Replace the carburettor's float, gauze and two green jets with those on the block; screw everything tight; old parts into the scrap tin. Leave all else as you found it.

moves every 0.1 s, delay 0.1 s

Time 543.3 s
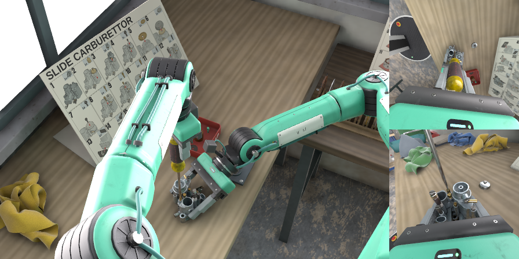C550 R492760409427546451445501583075e619724470 L494703408505600505442499582031e476635314

hold
hold
hold
L500500498500522500500e495508503
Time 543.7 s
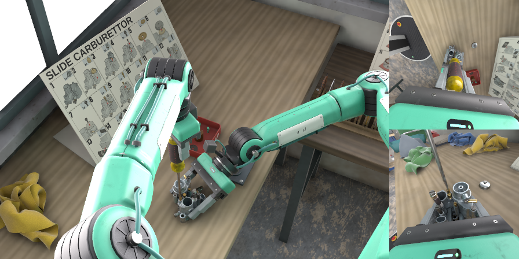C550 R492760409427547451445501583075e619724470 L493703408505600504442500582031e476636315

L500499498500545500500
L500499498500554500500e486522508
L500500498500555500500
L500500498500555500500e491519509
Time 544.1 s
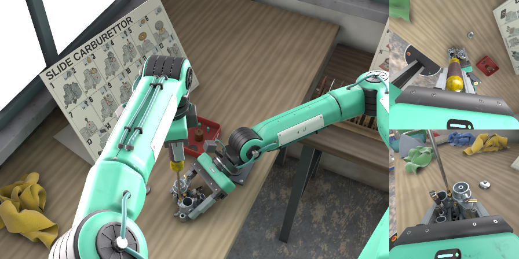C550 R492760409426547451445501583075e619724470 L493703408506600499512500599031e471643317

L500500498500555499500
L500500498500555499500e494517509
L500500498500555499500
L500500498500555500500e496514508
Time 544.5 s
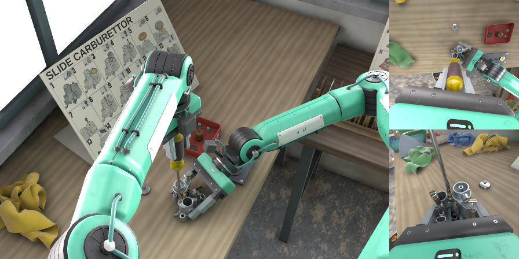C550 R492760409427547451445501583075e619724470 L493703408504600495581500558031e468650320

L500500498499555500500
L500500498499555500500e497513508
L499500498499554499500
L499500498499554499500e496512504
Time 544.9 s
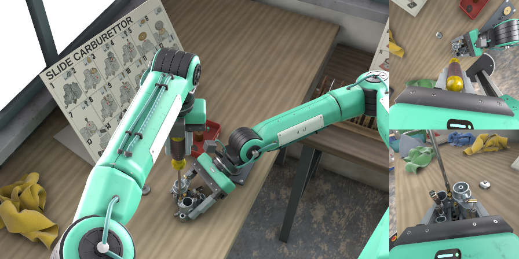C550 R492760409427547451445501583075e619724470 L493703408498600493598501480031e466655322

L499500498499555500500
L500500498499555500500e496511502
L500500499499555500500
L500500499499555500500e495511501
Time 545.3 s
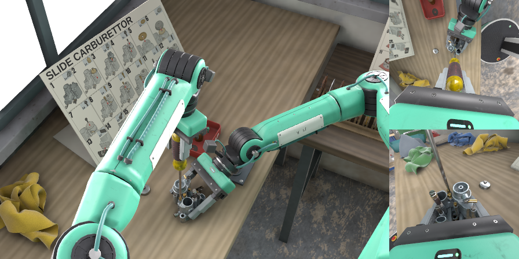C550 R492760409427547451445501583075e619724470 L492703408494600497551501414031e464659323

L500500499499555500500
L500500499499555500500e495511500
L500500499499554500500
L500500499500555500500e494512498
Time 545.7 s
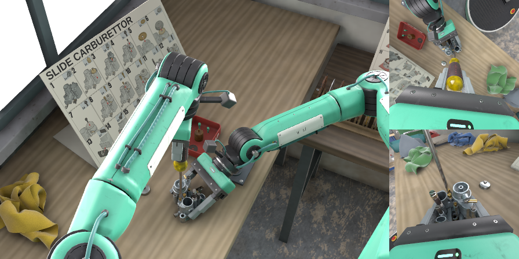C550 R492760409427547451445501583075e619724470 L492703408493600502472500404031e462664322

L500500499500555500500
L501500499500554500500
L501499499500550501500e496510499
L501496499500529501500
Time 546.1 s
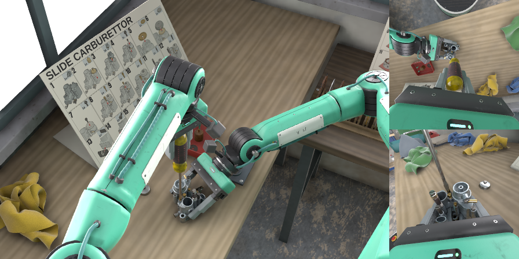C550 R492760409426546451445501583075e619724470 L493703409496600507412500453031e459669321

L500493499500502500500
L500494498500475500500
L500497498500456500500e505490502
L500498498500449501500
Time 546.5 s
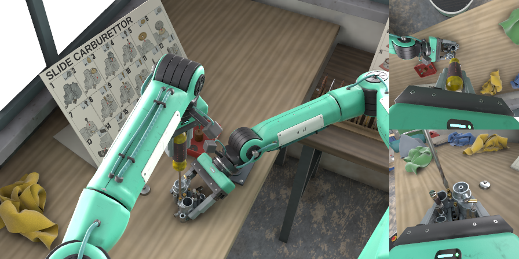C550 R492760409426546451445501583075e619724470 L492702409495600505428500430031e461666321

L500498498500448501500e506488502
L500499498501448500500
L500498497501448500500e506490503
L500499497500447500500
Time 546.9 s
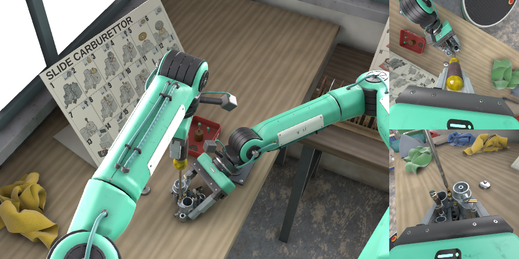C550 R492760409426546451445501583075e619724470 L492702408492600500499500400031e463661322

L501499498500447500500e506491503
L501499498500448500500
L501499498501448500500e505492502
L501500498501447500500
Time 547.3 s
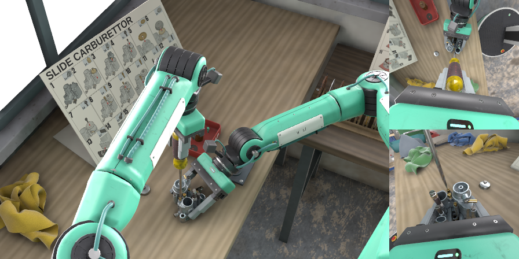C550 R492760409426546451445501583075e619724470 L493702408495600495570500428031e465657323

L501500498501447500500e505491500
L501500498500448500500
L501499498500448500500
L501499499500447500500e504491498
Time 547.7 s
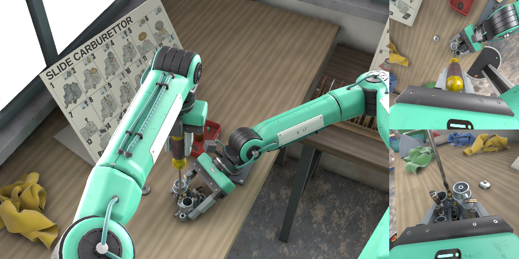C550 R492760409426546451445501583075e619724470 L493702408500600493600500500031e467654322

L501499499501451500500
L501500499501470500500
L500501498500489500500
L499500497
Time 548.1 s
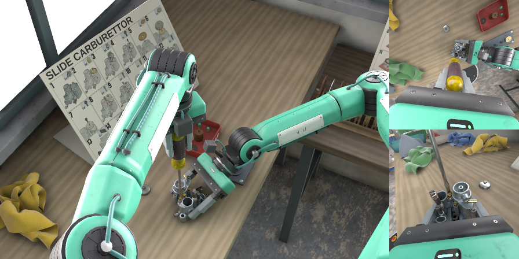C550 R492760409426547451445501583075e619724470 L493703408503600494589500545031e468651321

hold
L499500496
L499500496
L499501497
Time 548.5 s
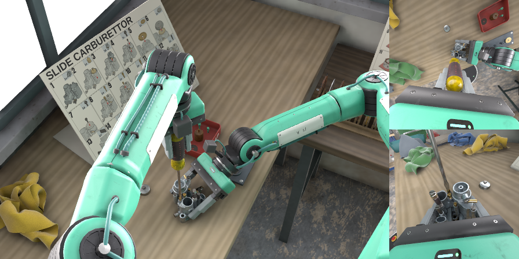C550 R492760409426546451445501583075e619724470 L493703407504600494589499545031e467651320

L501501499
hold
L501500499
hold
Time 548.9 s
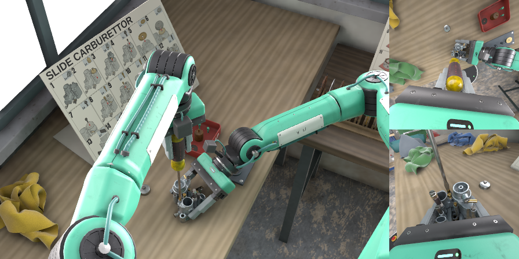C550 R492760409427547451445501583075e619724470 L493703408503600494589500545031e467651321

hold
L500500499500523500500e500504504
L500500499500545500500
L500500499500553500500e497512507
L499500499500554500500
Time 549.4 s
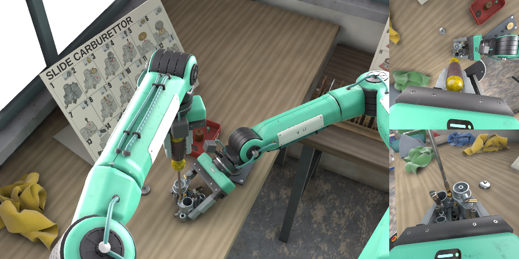C550 R492760409426546451445501583075e619724470 L493703408500600493600500504031e467654322

L499500499500554500500e496512504
L499500499500553500500
L500500499500554500500e495511501
L499500499500554499500
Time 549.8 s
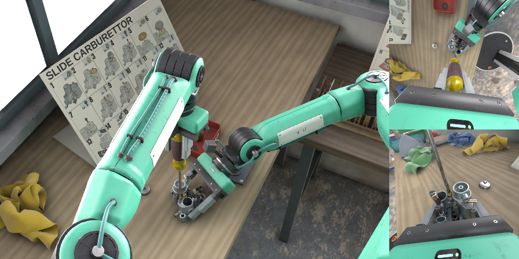C550 R492760409426546451445501583075e619724470 L492703408494600495572501431031e465658323

L499500499500553499500e494511500
L500500499500554500500
L501500500500554500500
L501500500499553500500e495511499
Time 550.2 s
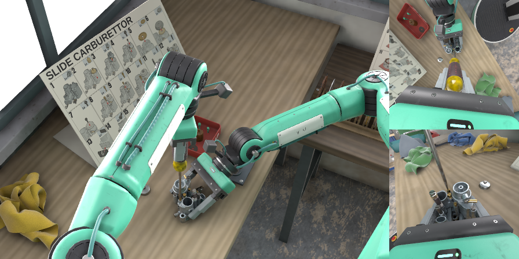C550 R492760409426546451445501583075e619724470 L492703408492600500499500400031e462663322

L501500499499553500500
L501500499500554499500
L500500499500554499500e494514498
L501499499500549500500
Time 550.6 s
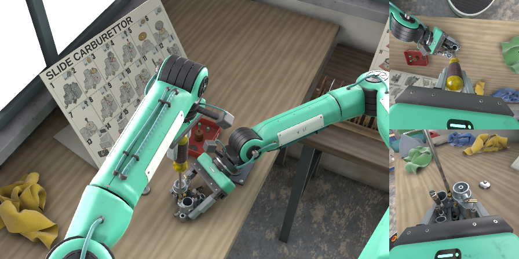C550 R492760409427546451445501583075e619724470 L492703409494600506427500431031e460668321

L501496499500527500500
L500494499500501500500
L500494498500475500500e504491501
L500497497500456500500e505488502
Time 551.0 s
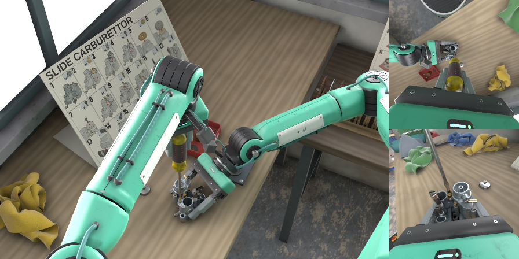C550 R492760409426546451445501583075e619724470 L492702409496600507412500452031e460667321

L500498498500449500500
L500498498500448500500e507489505
L500498498500448500500
L500498497501448501500e506490503
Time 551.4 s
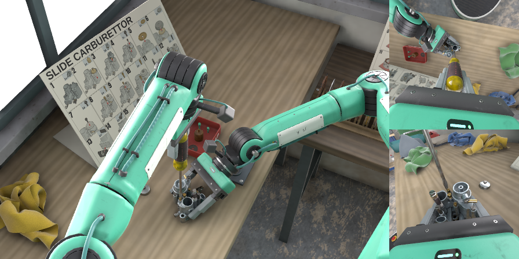C550 R492760409426546451445501583075e619724470 L492702408493600502470500405031e463662322

L500499497500448501500
L501499498500447500500e506491502
L501500498501447500500
L501499497501448500500e505491501
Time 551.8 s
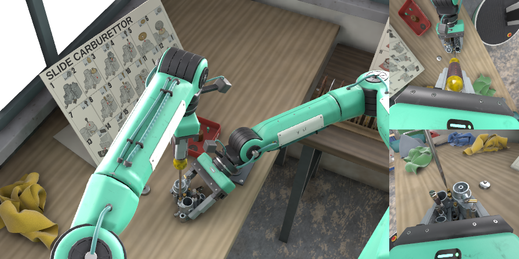C550 R492760409426546451445501583075e619724470 L492702408493600496547500411031e465658323

L501499498500448500500
L501499498500447500500e505492501
L501500498501447500500
L501500498501448500500e504491498
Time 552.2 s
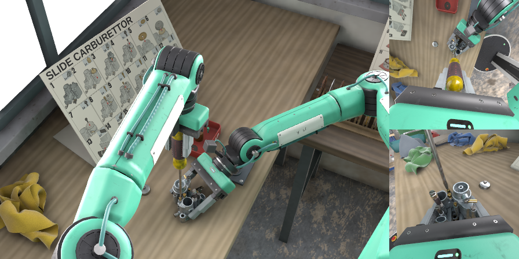C550 R492760409426546451445501583075e619724470 L493702408498600493596500470031e467654322

L501500499501448500500
L501499499500451500500
L501500499500469500500e502495499
L500500498
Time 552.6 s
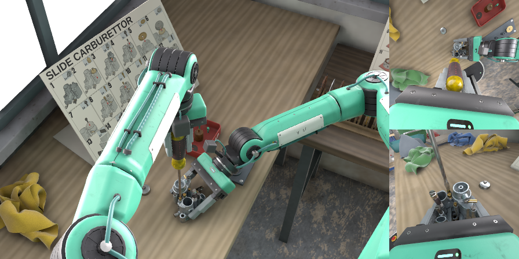C550 R492760409426546451445501583075e619724470 L493703408503600493591500542031e468651321

hold
L499500497500500500500
L498500496
L498500496
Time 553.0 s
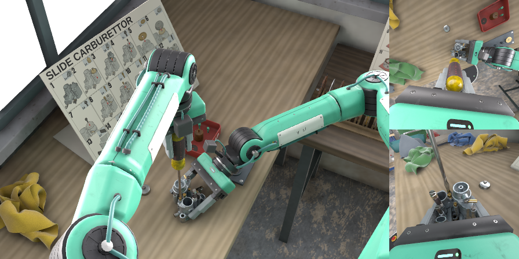C550 R492760409426546451445501583075e619724470 L493703408503600494589500545031e468650320

L500501498
L501501499
hold
hold
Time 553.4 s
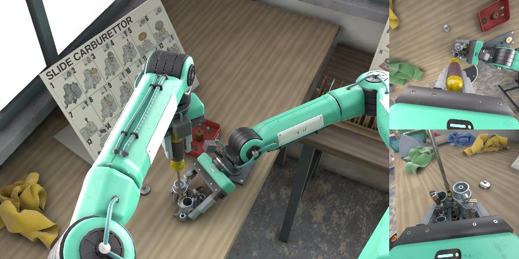C550 R492760409426546451445501583075e619724470 L493703408503600494589500545031e468651321

hold
L500500499500522500500
L500500499500545500500e498511507
L500500499500553500500
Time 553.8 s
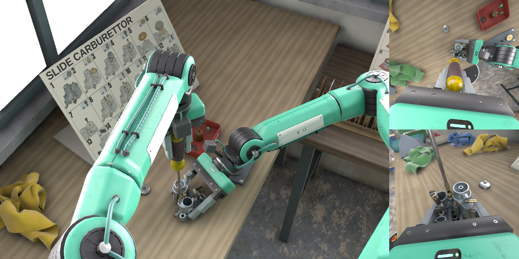C550 R492760409426546451445501583075e619724470 L493703408502600493597500524031e467653322

L500500499500553500500e497511505
L499500499500554500500
L500500499500554500500
L500500499500554500500e495511502
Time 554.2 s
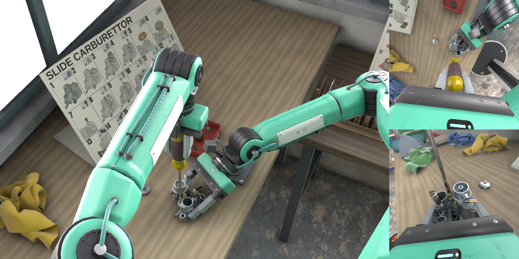C550 R492760409426546451445501583075e619724470 L492703408496600494584501446031e465658323

L500500499500554499500
L500500499500553499500e494512500
L500500499499554500500
L501500499499554500500e495511499
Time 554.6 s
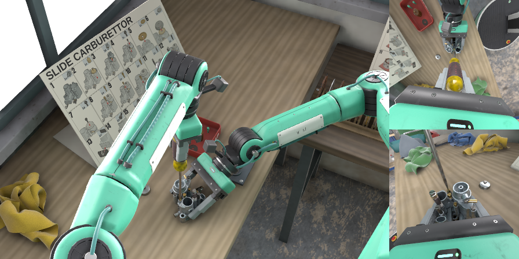C550 R492760409427546451445501583075e619724470 L492703408492600499520501402031e463662322

L501500499499554499500
L500500499499553499500e494512499
L500500499499553499500
L501500499499553500500
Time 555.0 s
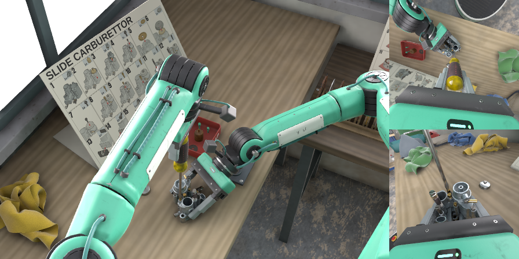C550 R492760409426546451445501583075e619724470 L492703408493600505443500418031e460666321

L502499499500550500500e496512500
L501496498500528500500
L500493498500501500500
L500494498500474500500
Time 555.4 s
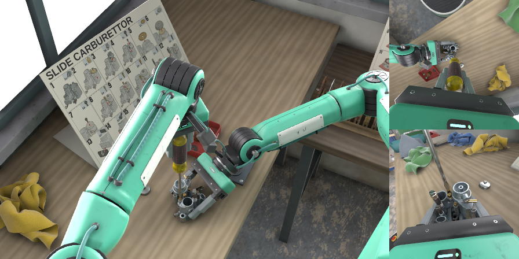C550 R492760409426546451445501583075e619724470 L493703408496600507409500459031e459668321

L500497498500456500500e506489504
L500498498500449500500
L500498498500448500500e507488504
L500499498500448500500
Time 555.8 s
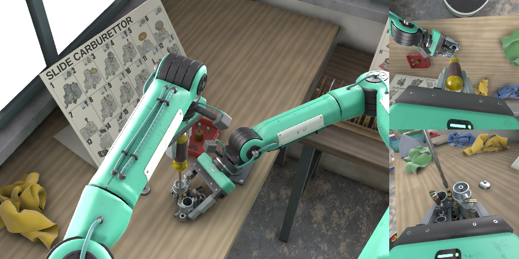C550 R492760409426546451445501583075e619724470 L493702408493600504451500413031e462664322

L500499497501447501500e506489503
L500499497501447501500
L500498498500448500500e506491503
L501499498500448499500
